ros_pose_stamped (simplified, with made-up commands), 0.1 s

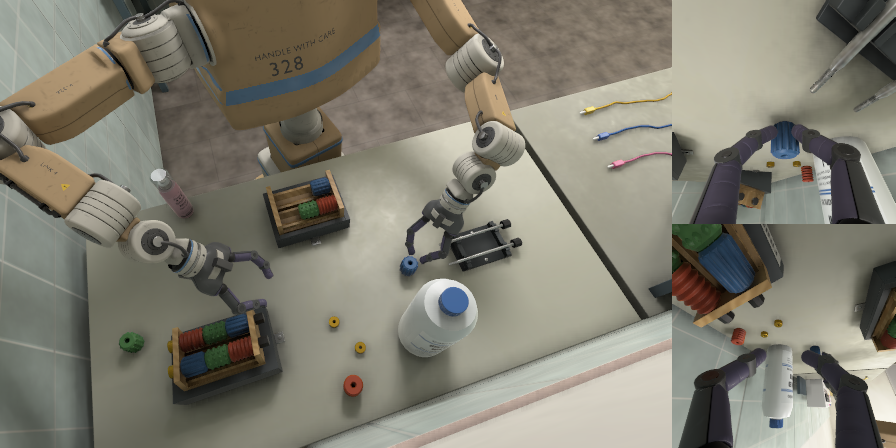R 440 -332 161, 41 49 -76, -76 65 0, 40, tips 0 -29 146, 0 28 146. L 521 17 33, 15 -52 -84, 96 27 0, 16, tips 0 17 146, 0 -15 147. Base. Camera 702 -334 882, -37 24 -90, 55 84 0
right_pose: {position: {x: 0.4395, y: -0.3321, z: 0.1607}, orientation: {x: -0.395, y: 0.852, z: 0.145, w: 0.311}}
right_gripper: {position: 0.0404}
right_thumb: {thumb_x: 0.0000, thumb_y: -0.0288, thumb_z: 0.1459}
right_index: {index_x: 0.0000, index_y: 0.0282, index_z: 0.1464}
left_pose: {position: {x: 0.5206, y: 0.0170, z: 0.0334}, orientation: {x: 0.579, y: 0.765, z: -0.170, w: 0.227}}
left_gripper: {position: 0.0158}
left_thumb: {thumb_x: 0.0000, thumb_y: 0.0172, thumb_z: 0.1463}
left_index: {index_x: 0.0000, index_y: -0.0152, index_z: 0.1471}
base: {forward: 0.0000, left: 0.0000, turn_left: 0.000}

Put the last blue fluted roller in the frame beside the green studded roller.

right_pose: {position: {x: 0.4395, y: -0.3319, z: 0.1607}, orientation: {x: -0.395, y: 0.852, z: 0.145, w: 0.311}}
right_gripper: {position: 0.0406}
right_thumb: {thumb_x: 0.0000, thumb_y: -0.0280, thumb_z: 0.1459}
right_index: {index_x: 0.0000, index_y: 0.0284, index_z: 0.1464}
left_gripper: {position: 0.0503}
left_thumb: {thumb_x: 0.0000, thumb_y: 0.0338, thumb_z: 0.1463}
left_index: {index_x: 0.0000, index_y: -0.0333, index_z: 0.1470}
